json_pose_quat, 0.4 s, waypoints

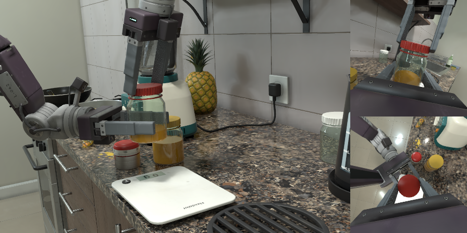R 343 -374 216, 11 29 -95, 94 -35 0, 67. L 342 -393 138, 2 -100 0, -100 -2 0, 75. Camera -389 -684 327, 92 32 -22, 31 -95 -6
{"right": {"position": [0.343, -0.374, 0.216], "rotation": [0.088, -0.811, -0.564, -0.128], "gripper": 0.067}, "left": {"position": [0.342, -0.393, 0.138], "rotation": [0.496, 0.506, -0.494, 0.504], "gripper": 0.075}}

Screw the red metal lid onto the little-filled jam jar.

{"right": {"position": [0.343, -0.375, 0.214], "rotation": [0.024, -0.975, -0.159, -0.153], "gripper": 0.057}, "left": {"position": [0.342, -0.393, 0.142], "rotation": [0.494, 0.507, -0.493, 0.505], "gripper": 0.065}}
